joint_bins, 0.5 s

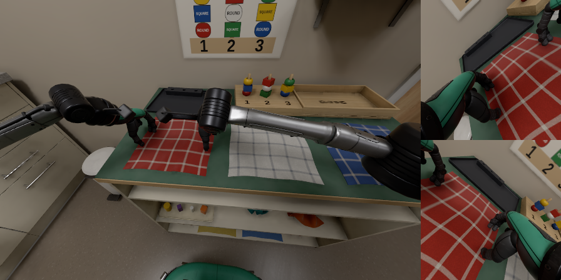R joints 92 21 -81 109 -138 88 -101, 520 62 16, 2 6 -100, 99 10 3, 51, tips 15 14 124, 24 80 125, 6 80 125, -10 40 66, -21 39 60. L joints 55 77 -39 123 63 -63 37, 526 271 15, 1 -6 -100, -99 15 -2, 52, tips 15 -13 124, 24 -80 125, 6 -80 125, -10 -41 66, -21 -39 60. Torso joints 141. Base. Head 6 31. Camera 203 9 355, 68 8 -73, 10 -100 -3

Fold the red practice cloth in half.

128 128 128 127 128 127 128 115 129 130 128 128 127 128 128 127 128 128 128 128 128 128 128 128 128 128 128 128 128 128 102 128 123 128 128 132 128 128 136 128 128 128 128 128 128 128 128 128 128 128 128 128
